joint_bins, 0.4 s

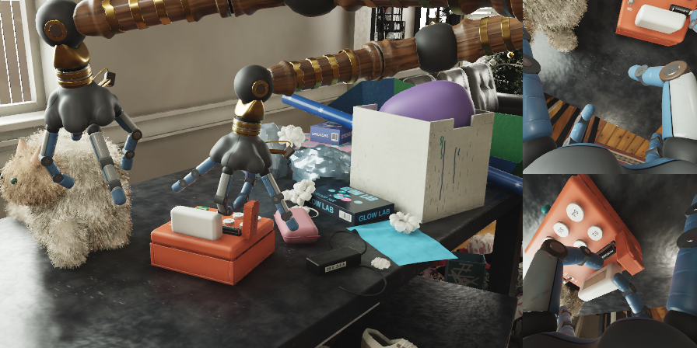R joints 4 76 -91 63 73 -73 -46, 804 131 904, 15 10 -98, -30 95 5, 28, tips 0 -27 163, 143 0 161, 0 20 163, -143 0 160. L joints -8 93 107 49 -89 -82 29, 912 387 1035, 13 -22 -97, -35 -92 17, 90, tips 0 55 179, 145 0 159, 1 -55 178, -145 0 159. Torso joints 379. Camera 15 958 1329, 62 -73 -28, -76 -65 0

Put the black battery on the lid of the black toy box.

123 125 121 117 127 133 120 22 128 133 128 128 128 128 128 127 128 128 128 128 128 128 128 128 128 128 128 118 128 128 128 128 128 128 128 128 128 128 128 128 128
